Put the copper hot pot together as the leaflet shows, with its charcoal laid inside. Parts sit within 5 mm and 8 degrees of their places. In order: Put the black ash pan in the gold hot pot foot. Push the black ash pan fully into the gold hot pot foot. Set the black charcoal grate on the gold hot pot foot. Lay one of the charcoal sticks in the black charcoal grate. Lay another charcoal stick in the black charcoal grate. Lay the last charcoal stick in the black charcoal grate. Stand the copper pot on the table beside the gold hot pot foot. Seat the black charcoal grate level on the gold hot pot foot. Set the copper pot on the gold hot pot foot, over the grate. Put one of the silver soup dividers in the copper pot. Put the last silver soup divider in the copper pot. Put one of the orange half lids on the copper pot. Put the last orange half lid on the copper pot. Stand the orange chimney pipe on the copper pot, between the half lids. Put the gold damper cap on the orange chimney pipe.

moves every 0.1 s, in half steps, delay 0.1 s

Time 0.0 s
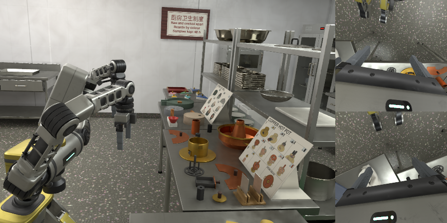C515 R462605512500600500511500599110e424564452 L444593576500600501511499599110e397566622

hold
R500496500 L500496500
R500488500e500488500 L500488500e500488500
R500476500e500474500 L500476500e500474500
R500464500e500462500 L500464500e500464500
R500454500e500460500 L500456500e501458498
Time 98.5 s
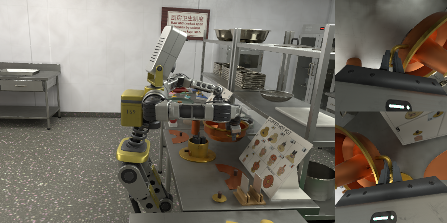C515 R599636633516589543509542410010e559575544 L589637712501591458510458410010e517575740

R465422473 L465420476
R459430468e479454459 L458428470
R453440463e476460454 L453438466
R447452458e473468448 L447450461
R441464456e470476446 L441462458
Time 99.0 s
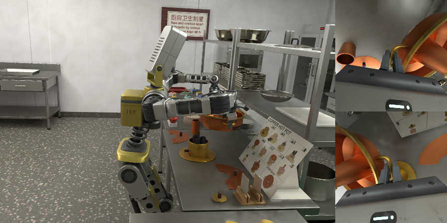C515 R588618625516589543509542410010e553565533 L579619705501591458510458410010e507574743

R435478453e467482443 L433476455
R430488449e463490441 L429486451
R427494447e461494441 L426492448
R427498447e458498441 L426496448
R433506452e460502448 L433504452499502502500
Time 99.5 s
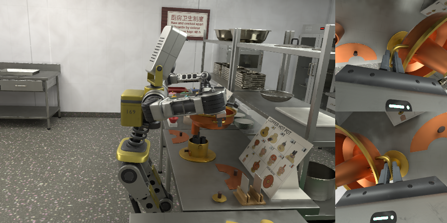C515 R572615614517589543508542410010e546562520 L563615693502591458511458410010e497578746

R442514460e465506458 L442512460
R456524468e474512468 L456524468
R467534477e484518476 L465532476
R477540484e492518485 L477536484
R486536491e498516493 L485536490
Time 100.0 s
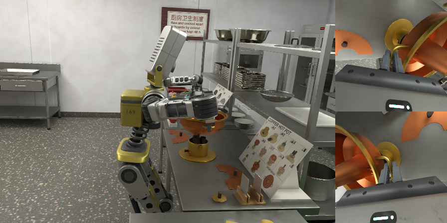C515 R558620604517589543508542410010e538565509 L549621683501591458510458410010e490584746

R493526496e501512498 L491526495
R496514499e501508498 L494514498
R497504497e500502500 L497504497
Re498498499
hold
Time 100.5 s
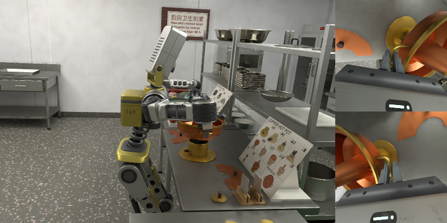C515 R556627603516589543508542410010e538568508 L547627682501591458510458410010e488586746

hold
R500498500 L500496500
R499502502501502498500 L500500500
R497506500 L500504500500500497500
R497510500503502497500 L499508502500500497500
R496514502 L499514502500500497500
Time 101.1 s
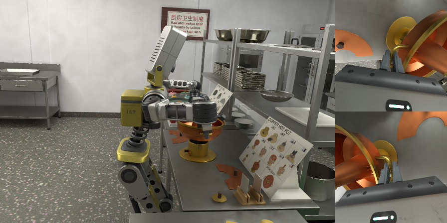C515 R556629603517588543508542410010e538569508 L547629682502591458510458410010e487586746

R499518502501500498500 L497518500
R500518500 L498518499
R498518499 L498518499
R497516500 L500514500
R497512500 L500512500
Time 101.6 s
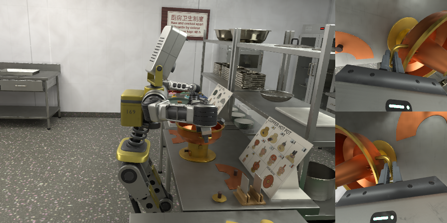C515 R556634603518588544509543410010e539572508 L547634682503591458509458410010e486587746

R500510500 L500510500
R500508500 L498510499
R500506500 L500506500
R497502500 L500502500
Re502494504
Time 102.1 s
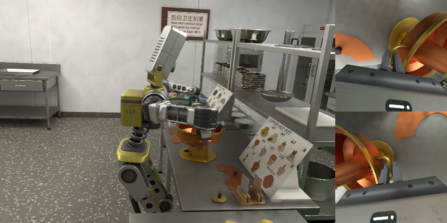C515 R556638603518588544509543410010e539574509 L547638682502591458509458410010e486587746

R498498499 L498498499
hold
hold
R500502500500502500517 L498502499500500500517
hold
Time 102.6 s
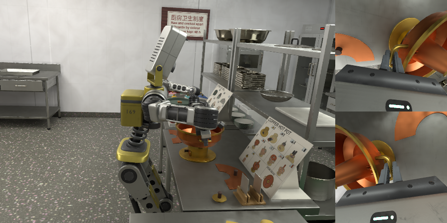C515 R556638603518588544509543410010e539574509 L547638682503591458509458410010e486587746

hold
hold
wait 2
R497494497 L500492503
R495486493 L499484507
R494472485 L500472513
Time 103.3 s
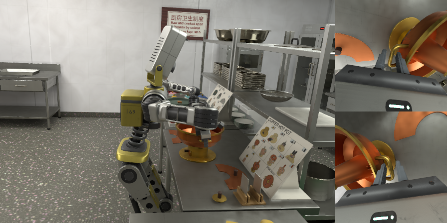C515 R556638603519588544508543410027e539574508 L547638682502591458509458410027e486587746

R495462478497500500500 L500462521503500500500
R504454467493508502500e471468481 L506456534510496501500
R519454456486518507500 L514458548519490503500
R539460444478530513500 L524466565530482504500
R552466434472538518500 L532476577539476506500
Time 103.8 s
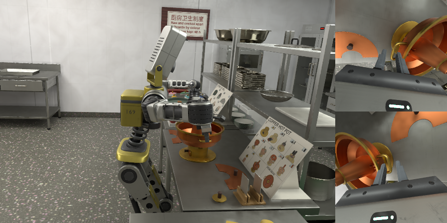C515 R558627594519591535498536407027e533566504 L549627692504595468514467407027e487586746

R559468429469542524500 L532484574540476508500
R561470431471542525500 L528488563536480510500
R553474440475536524500 L521490544525486508500
R542478449478530520500e517474527 L512494526515492504500
R530482465486522514500 L503496513507496501500
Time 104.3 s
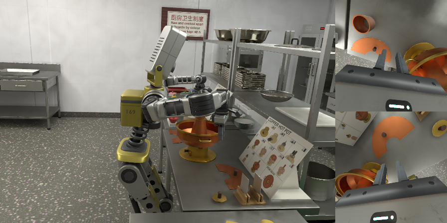C515 R572619577508599508462511408027e535561508 L556623707501600496532496405027e495581746

R518488479492512509500
R506496490496506505500 L500500500
R503500497
hold
hold
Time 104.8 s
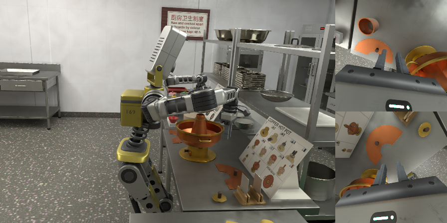C515 R576617572500600500451500413027e537558511 L556623709500600499534499406027e495580746

B499500501
B492500511
B480499529
R497498503 B467499545
L493498502 B461498554
B462498553
